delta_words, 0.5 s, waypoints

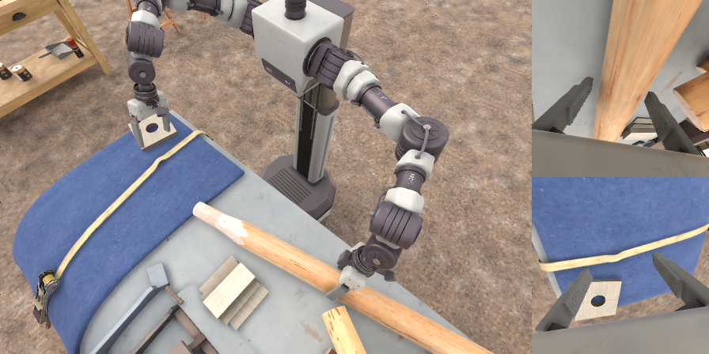R -413 701 601, -16 95 -27, -48 -31 -82, 104. L 151 829 155, -32 94 -13, -48 -28 -83, 88. Camera 875, -5 85 52, 100 6 0

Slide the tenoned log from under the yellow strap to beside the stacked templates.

R away 1 L right 12 up 77 away 5 tipaway 0
